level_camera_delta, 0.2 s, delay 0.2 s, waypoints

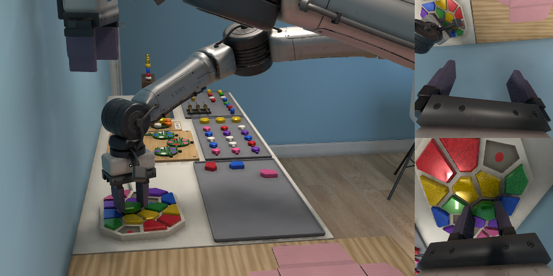R -157 458 1008, 1 100 -1, -86 0 -50, 38. L -170 134 819, 0 100 0, -14 0 -99, 94. Base. Camera 1345, 0 31 95, 100 0 0

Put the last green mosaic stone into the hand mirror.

R500504500501500501492 L500500500 B500499500
